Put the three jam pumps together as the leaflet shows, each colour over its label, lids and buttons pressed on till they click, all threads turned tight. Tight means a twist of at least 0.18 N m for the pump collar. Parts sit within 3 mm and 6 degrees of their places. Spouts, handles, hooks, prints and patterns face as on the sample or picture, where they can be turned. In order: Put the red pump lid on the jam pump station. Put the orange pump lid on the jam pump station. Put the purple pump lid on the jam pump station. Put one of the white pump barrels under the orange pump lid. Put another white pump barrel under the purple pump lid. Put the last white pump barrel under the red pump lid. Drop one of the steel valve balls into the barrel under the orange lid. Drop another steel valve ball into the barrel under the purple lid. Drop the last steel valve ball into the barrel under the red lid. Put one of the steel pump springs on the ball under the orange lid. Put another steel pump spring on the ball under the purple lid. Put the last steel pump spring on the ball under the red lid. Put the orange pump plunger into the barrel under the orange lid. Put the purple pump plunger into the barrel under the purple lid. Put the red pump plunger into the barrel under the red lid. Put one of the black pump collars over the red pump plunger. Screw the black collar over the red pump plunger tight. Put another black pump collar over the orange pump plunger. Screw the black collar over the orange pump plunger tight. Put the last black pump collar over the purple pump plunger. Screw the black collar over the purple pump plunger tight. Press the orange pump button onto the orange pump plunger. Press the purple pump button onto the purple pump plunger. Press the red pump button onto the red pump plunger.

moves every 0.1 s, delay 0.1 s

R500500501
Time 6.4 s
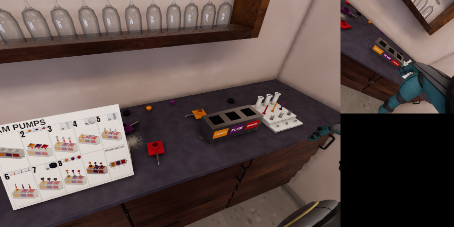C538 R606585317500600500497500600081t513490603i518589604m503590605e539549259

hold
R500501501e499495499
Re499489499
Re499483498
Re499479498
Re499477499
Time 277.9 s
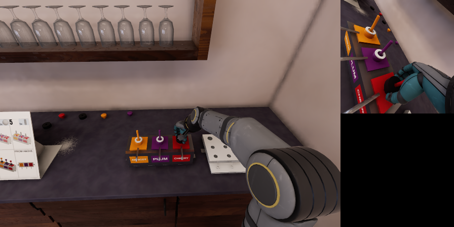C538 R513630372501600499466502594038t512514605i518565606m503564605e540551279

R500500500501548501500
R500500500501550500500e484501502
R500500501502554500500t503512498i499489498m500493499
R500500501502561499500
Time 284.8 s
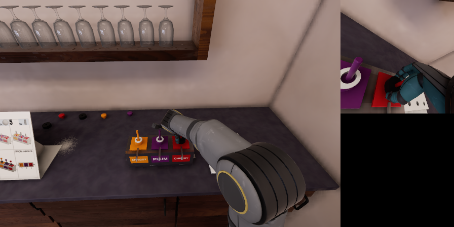C538 R513631372499600501558500581036t513515604i518564606m503564605e529553283

R501501500499535499500
R501501500499527499500
hold
hold
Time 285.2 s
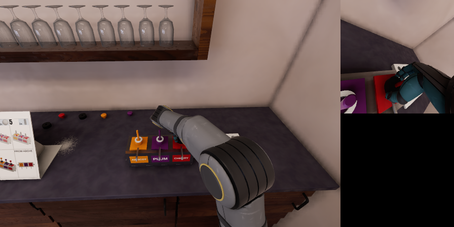C538 R513630372499600501581500559036t513515604i518564606m503564605e524556287

hold
Rt500526493
hold
R501501500499501499500
R501501500499508499500
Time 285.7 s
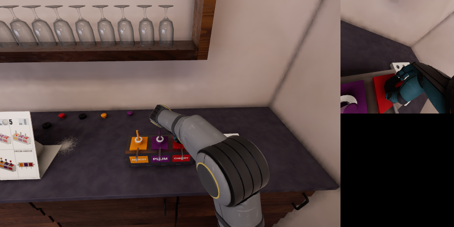C538 R513630372500600501582500557036t513515604i518564606m503564605e524556288

R501501500499517499500
R501501500499518500500
hold
hold
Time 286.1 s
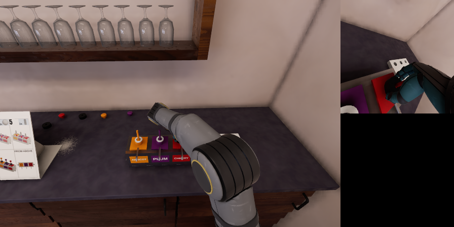C538 R513630372499600501590500543037t512514604i518563606m503564605e522558290

hold
hold
R501501499499509499500
R501501499499517499500t502527492
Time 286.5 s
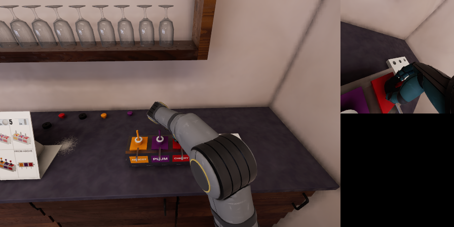C538 R513630372499600501591500541037t512514604i518563606m503564605e522558291

R501501499499518499500
hold
hold
hold
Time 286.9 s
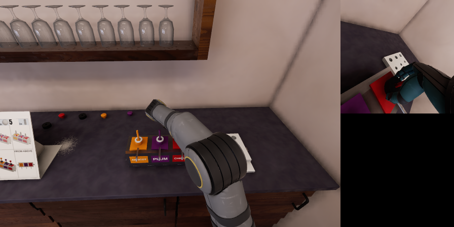C538 R513630372500600501597500526037t512514604i518563606m504564605e520560294

hold
R501501499499510500500t504527492
R501501499499518500500
R501501499499518499500
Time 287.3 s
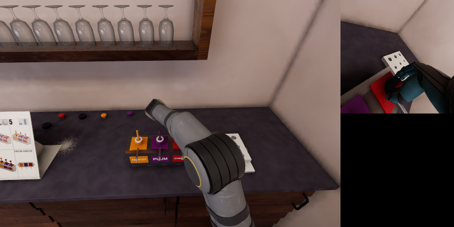C538 R513630372499600501598501519037t511514604i518563606m504564605e519562295

hold
hold
Rt507528492i499483495
hold
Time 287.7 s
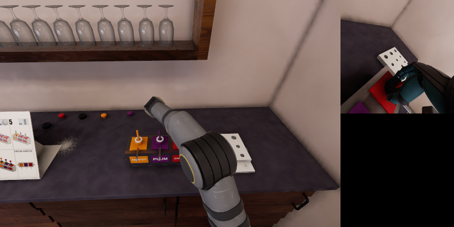C538 R513630372500600501600500509036t510514604i519562605m504564605e518563297

hold
R500501499499510500500
R501501499499518500500
R500501499499518500500t508528492
hold
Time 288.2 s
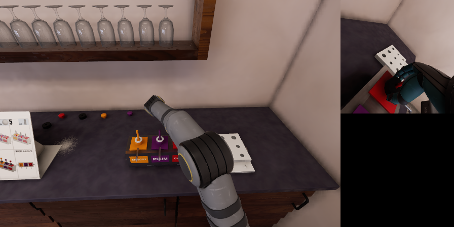C538 R513631372500600501600500496036t509514604i520562605m504564605e517565300

R500500498499506500500t511528492i497484496
hold
hold
Rt512529492
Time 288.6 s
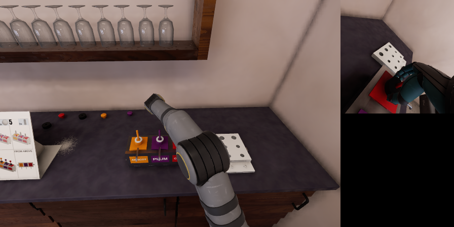C538 R513630372500600501600501492036t509514604i519562605m504564605e516566300

hold
R500500499
R500500499500500500500t510522495i498487497m499491498
Rt504508499i499496499m500497499
Rt500499500i500501500m500501500
Rt500499500i500501500m500501500
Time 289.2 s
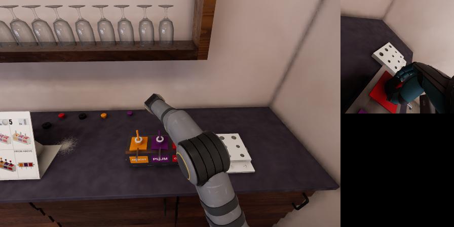C538 R513630373499600501600501493038t509513604i519562605m504565606e516566300

Rt500498500i500502500m500502500
Rt500498500i500502500m500502500
Rt501494500i500505500m500505500
Rt502493500i499510500m500508500
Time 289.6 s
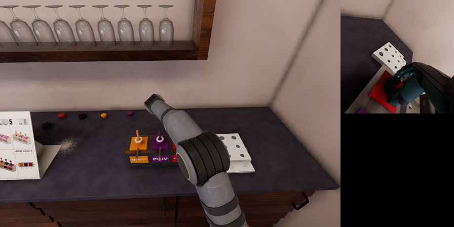C538 R513631372499600501600501492045t509510604i519566605m505568606e516566300

Rt503495500i498509500m499505500
Rt503498500i499504500
Rt502500500
hold
Ri500499500
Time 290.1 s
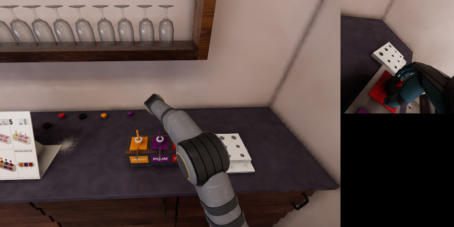C538 R513631372500600501600500492055t512505604i518573605m504573606e516566301

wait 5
R501489500t500506500i500495500m500495500
R501478500
R501465500t500506500i500495500m500495500
R501457500500499500500t500505500i500495500m500494499
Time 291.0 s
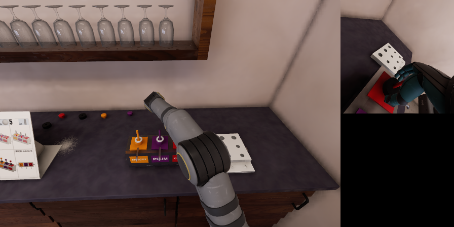C538 R513626372500600501600500492045t512511604i518568605m504569606e517565300

R500456501500493500500t500504500i500495500
R498459501500487500500i500497500m500498500
R496467502500481500500t501512499i499492499m500496500
R495475502500477499500t500501500i500499500m500500501
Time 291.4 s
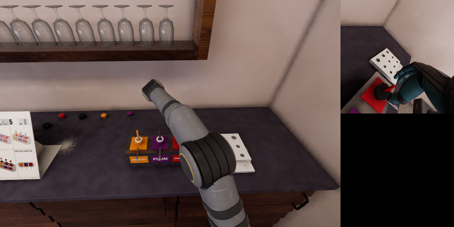C538 R512613373499600501600501503035t513516604i518563605m504564605e518563297

R495480502500475499500t501509499i500494499m500496499
R495483502500474499500t500496500i500503500m500501500
R496483502500474500500
R495484502500474500500
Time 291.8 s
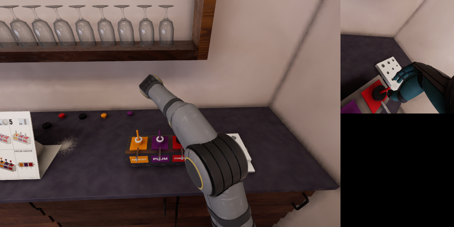C538 R511607373500600501595500530032t513518604i518562605m504563605e521559292

R496484502500474500500
R495484502500474500500
R495483502500473500500
R495483502500473500500
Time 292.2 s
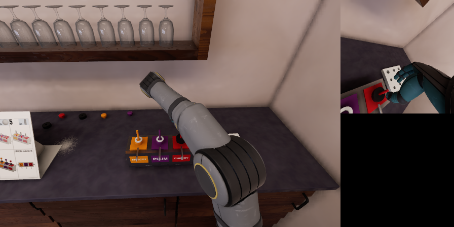C538 R509602374500600501583500555035t513516604i518563605m504564605e524555287

R495484502500474500500
R495484502500474500500
R495484503500474500500
R495483503500474500500
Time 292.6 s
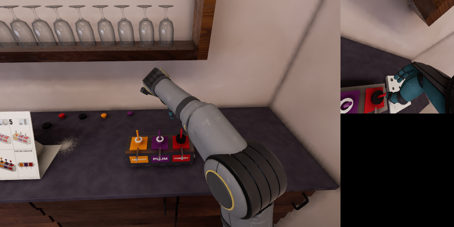C538 R507597374500600500564500577035t513516604i518563605m504564605e527553282

R495484502500474500500
R495484502500474500500
R495484502500474500500
R495483503500474500500
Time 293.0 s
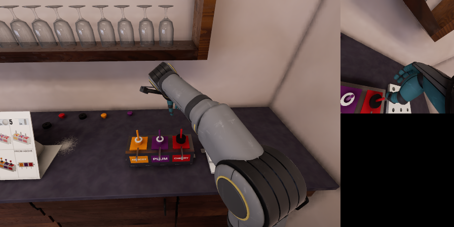C538 R505592375500600500540500592035t513516604i518563605m504564605e530552279

R495483503500474500500
R495484503500474500500
R496485502500476500500
R496487502500479500500
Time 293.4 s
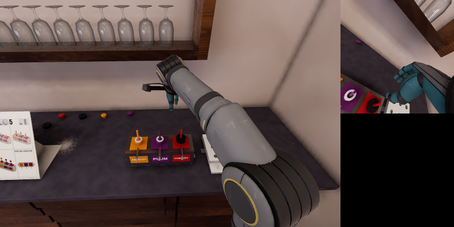C538 R503587376500600500513500599035t513516604i518563605m504564605e532551278

R498490502500484500500
R498493501500489501500
R499496501500493501500
hold
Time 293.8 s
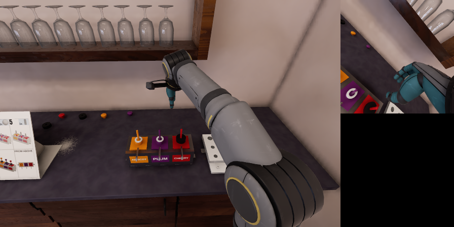C538 R502584376500600500498500600035t513516604i518563605m504564605e533551277

hold
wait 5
R502500501
hold
hold
